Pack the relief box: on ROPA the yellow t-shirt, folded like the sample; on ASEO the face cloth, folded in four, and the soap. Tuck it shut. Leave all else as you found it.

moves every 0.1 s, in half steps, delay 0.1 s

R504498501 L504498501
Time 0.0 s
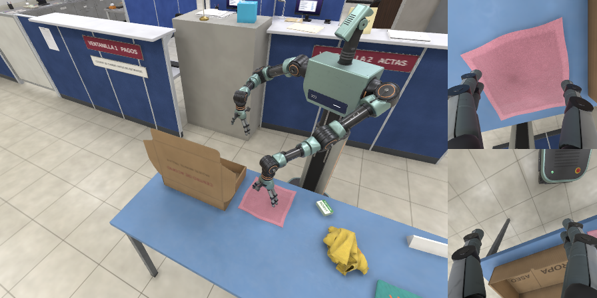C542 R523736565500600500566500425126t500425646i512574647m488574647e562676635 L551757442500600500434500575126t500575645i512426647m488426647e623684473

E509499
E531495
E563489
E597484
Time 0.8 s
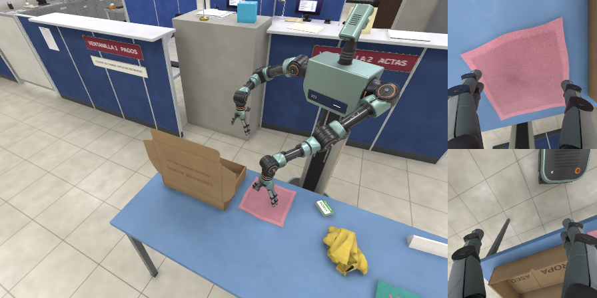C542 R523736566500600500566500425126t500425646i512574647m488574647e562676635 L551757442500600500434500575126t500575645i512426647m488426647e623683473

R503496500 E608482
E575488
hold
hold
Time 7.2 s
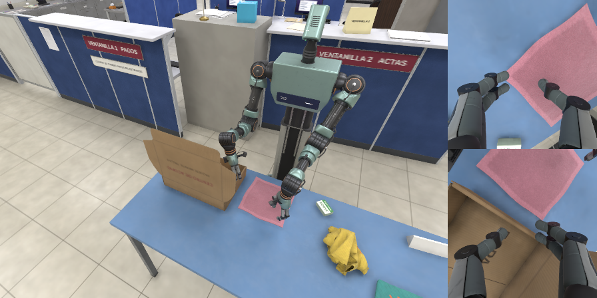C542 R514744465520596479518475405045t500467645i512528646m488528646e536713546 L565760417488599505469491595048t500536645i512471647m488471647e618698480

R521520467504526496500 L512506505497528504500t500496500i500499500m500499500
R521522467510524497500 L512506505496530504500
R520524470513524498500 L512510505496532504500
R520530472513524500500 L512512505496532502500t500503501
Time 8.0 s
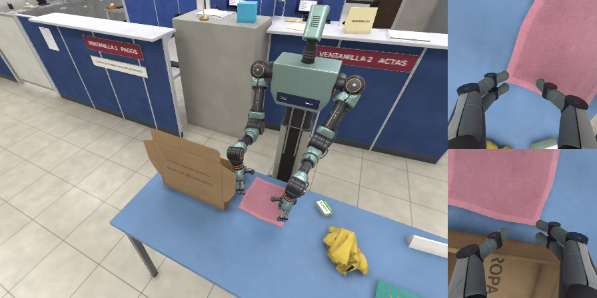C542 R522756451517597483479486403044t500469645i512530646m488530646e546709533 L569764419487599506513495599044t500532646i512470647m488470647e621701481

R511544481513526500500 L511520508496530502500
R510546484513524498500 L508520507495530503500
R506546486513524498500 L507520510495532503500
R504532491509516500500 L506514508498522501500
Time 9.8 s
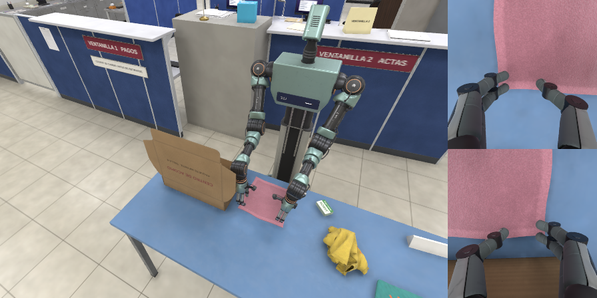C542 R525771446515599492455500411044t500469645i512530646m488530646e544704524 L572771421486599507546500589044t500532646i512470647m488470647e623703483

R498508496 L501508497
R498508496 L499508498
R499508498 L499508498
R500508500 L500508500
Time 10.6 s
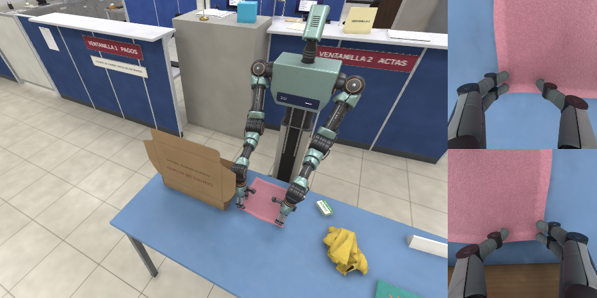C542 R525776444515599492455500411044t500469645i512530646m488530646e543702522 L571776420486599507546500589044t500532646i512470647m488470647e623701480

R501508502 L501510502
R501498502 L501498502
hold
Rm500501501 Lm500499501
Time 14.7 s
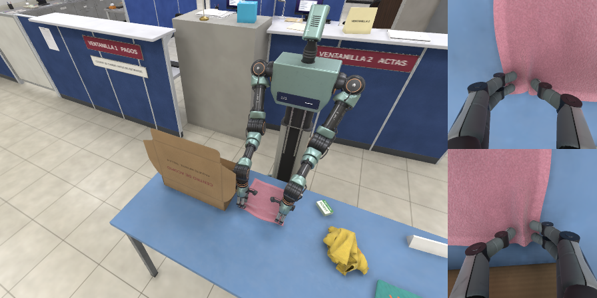C542 R525777443509599491454497411022t500481645i512519646m488522646e545702522 L571777420489599501545504589022t500522645i512484647m488481647e622702483

Rt500505500i500496500m500496500 L504506503t500496500i500505500m500505500
Rt500505500i500496500m500496500 Lt500496500i500505500m500505500
Rt500505500i500496500 Lt500496500i500505500m500505500
Rt500505500i500496500m500497501 Lt500496500i500505500m500505500
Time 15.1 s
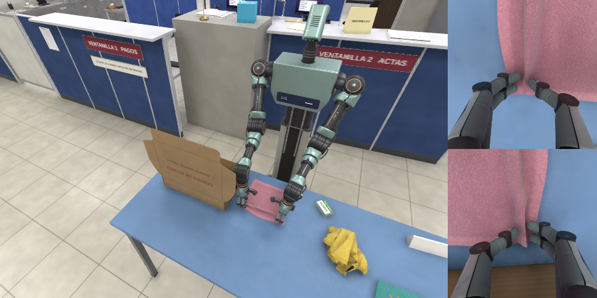C542 R525777443509599491454497411013t500487645i512515646m488518646e545702522 L571777420489599501545504589014t500518645i512489647m488485647e622702483

R502506504t500505500i500496500m500497501 Lt500495500i500506500m500505500
Rt500505500i500496500m500496500 Lt500495500i500506500m500505500
Rt500505500i500495500m500495500 L504504503t500495500i500506500m500506500
Rt500506500i500495500 L504506503t500494500i500506499m500506500
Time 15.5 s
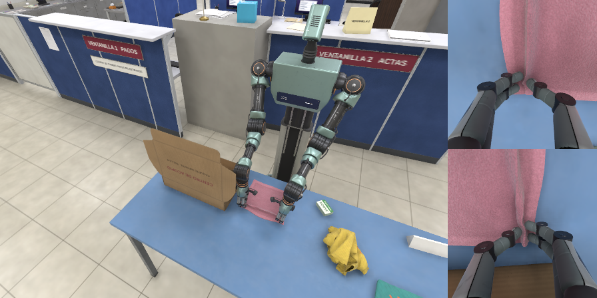C542 R525777443509599491454496411005t500491646i512512647m488515646e545702522 L571777420489599501545504589007t500515646i512494647m488489647e622702483

Rt500501499i500494499m500495500 Lt500494500m500506500
Ri500493499m500495500 L504506503t500491496i500508496m500507497
Rt500510496i500492497m500494498 Lt500479489i500518491m500517492
R501506506t500522489i500484492m500486494 L504506503t500469481i500526485m500525486
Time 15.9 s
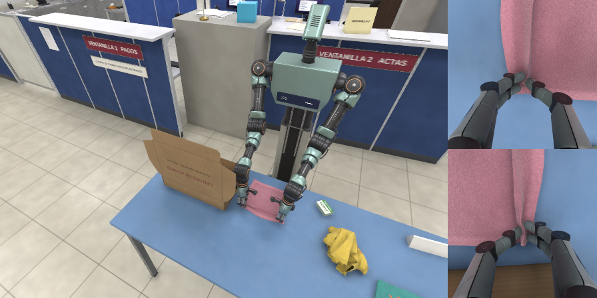C542 R525777443509599491454496411004t500491646i512510648m488513647e545702522 L571777420489599501545504589002t500513647i512496648m488491648e622702483

Rt500532480i500477487m500478489 Lt500467480i500527484m500525487
Rt500533478i500474485m500477488 Lt500468480m500522488
R500506504
hold
R500506504
hold
L503506501
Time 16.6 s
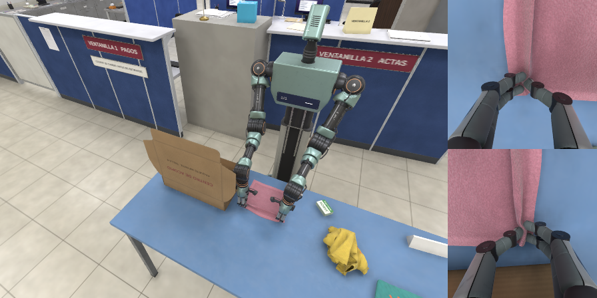C542 R525777443510599491454497411000t500493645i512510647m488511646e545702522 L571777420489599502545504589000t500511645i512498647m488496645e622702483

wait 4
R500508504
L505504502
R500506504i500474486
hold
L503506501
hold
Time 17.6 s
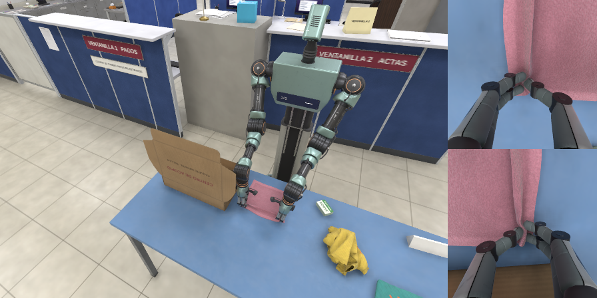C542 R525777443510599491454497411000t500493645i512510647m488511646e545702522 L571777420489599502545504589000t500511645i512498647m488496645e622702483

hold
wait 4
R503498510496500497500 L507496505500500504500
R505488515493500495500 L510486511500500509500
R505478518490500494500 L512480514499500512500
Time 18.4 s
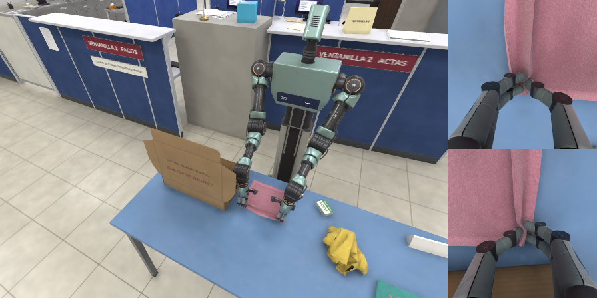C542 R525777444511599490454496411000t500494645i512510647m488511646e545703523 L571776420487599502545504589000t500511645i512498647m488496645e623702483

R505472518491500496500 L513474516500500513500
R506474517491500496500 L511474517500500513500
R507476514491498496500 L509476513499500512500
R503484510494498496500 L505484506
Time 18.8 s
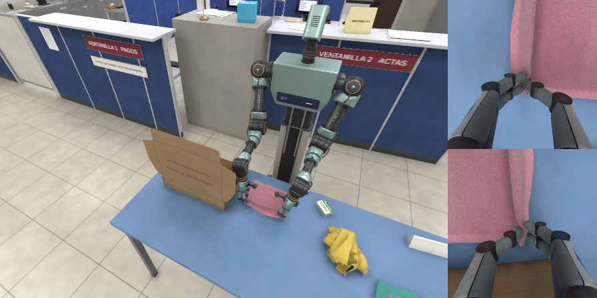C542 R527772447515597483454491412000t500494645i512510647m488511646e548708530 L573771423477597502544509589000t500510645i512498647m488496645e627707490

R500494504497500499500 L504494503499500503500
L501498502
hold
hold
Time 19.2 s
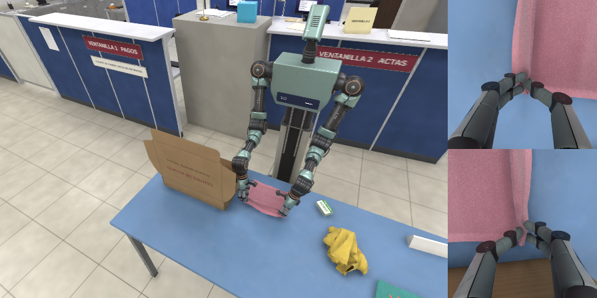C542 R527771448516597481454490412000t500494645i512510647m488511646e549709532 L573770424475597501544510589000t500510645i512498647m488496645e629709492

R502496504499500498500
R504492507495500494500 L505492506503500505500
R503486510492500488500 L507488510504500512500
R505482513491500487500 L509484513503500514500
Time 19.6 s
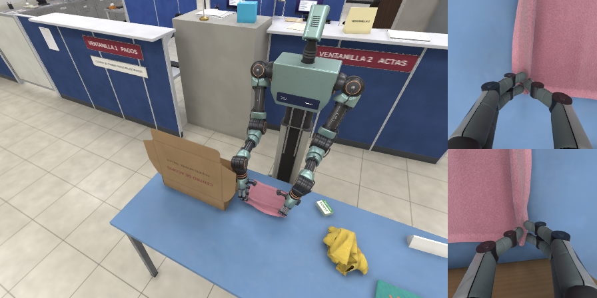C542 R527770448519596479454489412000t500494645i512510647m488511646e548709533 L574769424473596502544510589000t500510645i512498647m488496645e629709492

R506482517489500488500 L513484516503500514500
R511484521489500492500 L513484521502500513500
R513482525490500494500 L514482524498500510500
R515482526491502496500 L515484526497500508500
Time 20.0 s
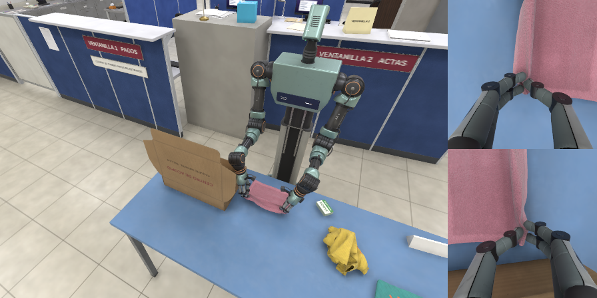C542 R529766452526592472453487413000t500494645i512510647m488511646e547712539 L575766428464593503543513589000t500510645i512498647m488496645e634712495

R513486527491502496500 L515486526497500508500
R516490528491500496500 L518488527497498508500
R514492529492500497500 L518492527497498508500
R514496529493502499500 L516498528496500506500
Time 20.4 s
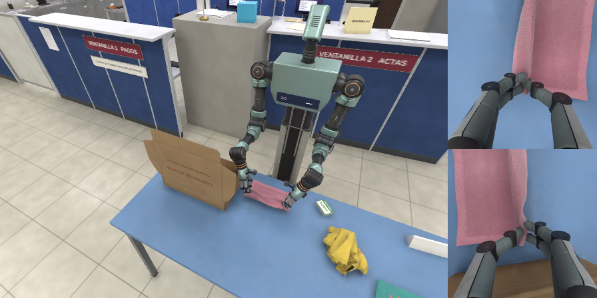C542 R532764457528590466452482414000t500494645i512510647m488511646e550715547 L579763433459591501541518589000t500510645i512498647m488496645e639715503

R514500529493502499500 L516500528496500506500
R516504528493500499500 L516504528496500506500
R516506528493500499500 L516506528496500506500
R514508529493500499500 L516508528496498506500
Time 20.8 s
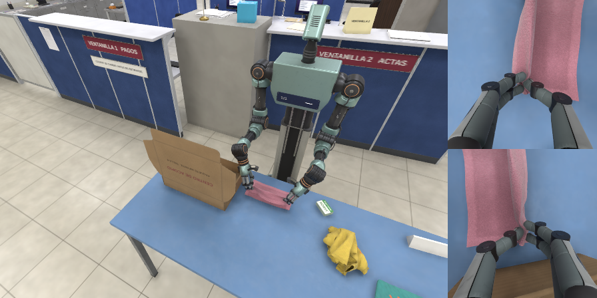C542 R535764463528588461451478415000t500494645i512510647m488511646e554716555 L582764439454589498540522589000t500510645i512498647m488496645e644716510

R513508527493502499500 L517508525496498506500
R514510529493502499500 L517510525496500506500
R515510526 L515510526496500504500
R515512526496500500500 L515512526
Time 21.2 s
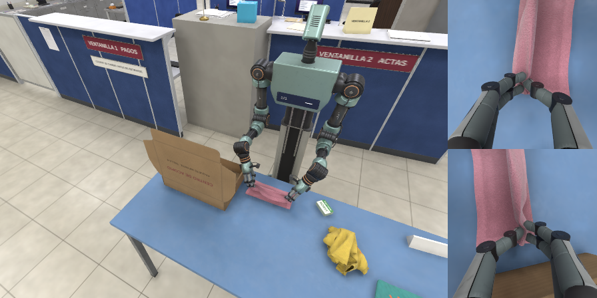C542 R538766468528585457450474417000t500494645i512510647m488511646e558717563 L585766444451587496538526589000t500510645i512498647m488496645e649717517

R514514524494500501500 L513514522497498504500
R513518525 L513516522497498504500
R512518523496502502500 L512518523497500504500
R512518523496502502500 L511518521496500502500
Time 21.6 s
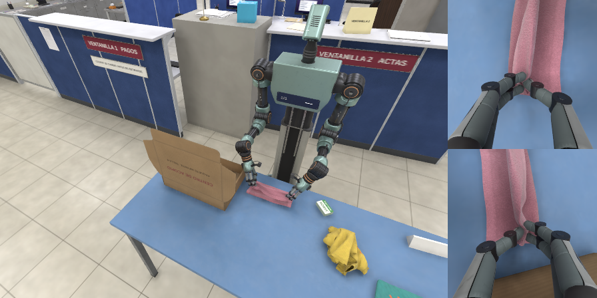C542 R541770473528584454450472418000t500494645i512510647m488511646e561717570 L588770449449586494537529588000t500510645i512498647m488496645e652717523

R513516521496500500500 L512518519496500502500
R508510512497500499500 L508510512
R503504505 L503504505
hold
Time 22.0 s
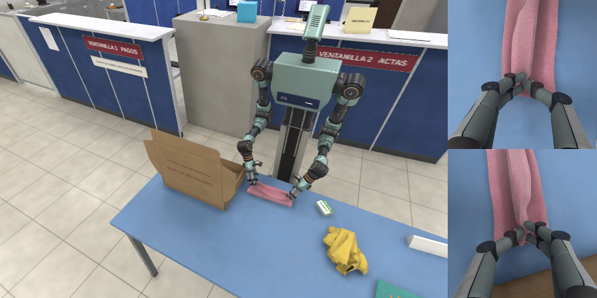C542 R543773476527583452450470419000t500494645i512510647m488511646e564717574 L589773452448585492537531588000t500510645i512498647m488496645e655717528

hold
hold
R500498500 L497498495
R499498498 L495498489
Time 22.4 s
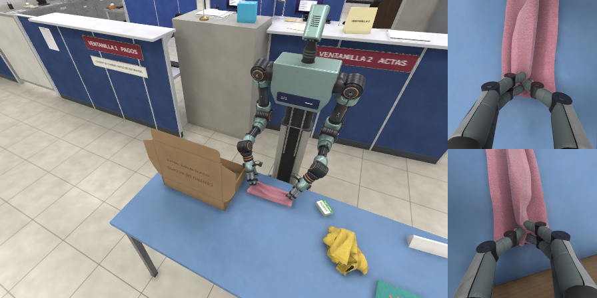C542 R543773476527583452450470419000t500494645i512510647m488511646e564717574 L589773452448585492537530588000t500510645i512498647m488496645e654717528

R496498497 L492498484
R496498497 L492498484
R499498498
hold
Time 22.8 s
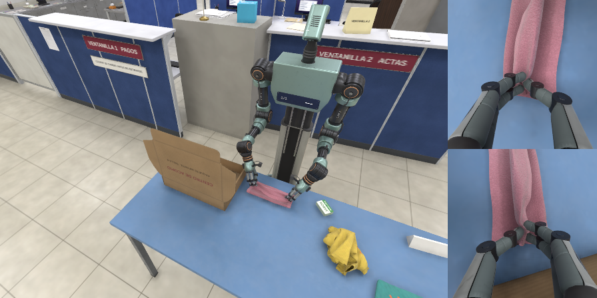C542 R542773475527583452450470419000t500494645i512510647m488511646e563717573 L587773448448585492537530588000t500510645i512498647m488496645e653717524

R501498502 L503498501
hold
hold
hold
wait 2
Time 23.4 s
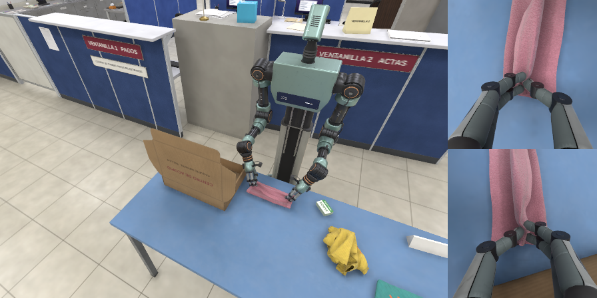C542 R542773475527583452450470419000t500494645i512510647m488511646e563717573 L588773448448585492537530588000t500510645i512498647m488496645e653717524

L501500502
R500500500
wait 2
R499498503
R499496503t500527483i500478488m500481491 L500496500t500474484i500521487m500518490
R501494502t500506494i500495495m500497497 L500494500t500492494i500501496m500500498
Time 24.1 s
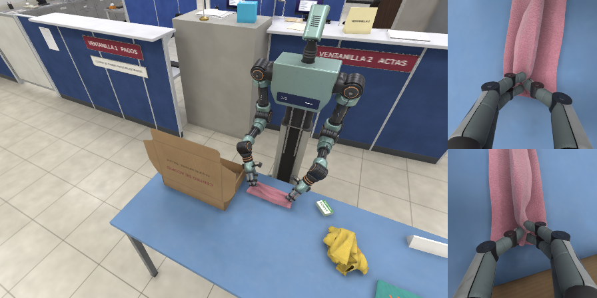C542 R542773475527583452450470419000t500494645i512510647m488511646e563717573 L588773448448585492537530588000t500510645i512498647m488496645e653717524

R500492500t500481500i500515499m500515500 L502492499t500515500i500479500m500479501
R500492500t500472501i500522500m500521501 L502492499t500524500i500473500m500475501
R500492500t500469501i500525500m500523501 L500492500t500527502i500470500m500471501
R500492500t500484500i500514500m500513501 L501492502t500515501i500482500m500484501
